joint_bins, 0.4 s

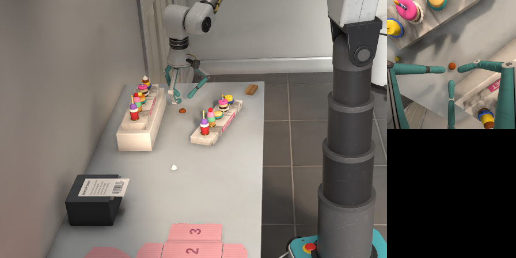R joints 28 67 -66 112 51 -68 50, 410 -384 26, 3 -4 -100, 100 -1 3, 32, tips 0 -22 168, 20 11 168, -20 11 167. Torso joints 491. Base. Camera 589 1445 964, -10 -87 -49, -99 15 -8

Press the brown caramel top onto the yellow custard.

124 124 134 118 135 132 155 47 128 128 128 128 128 128 128 128 128 128 128 128 128
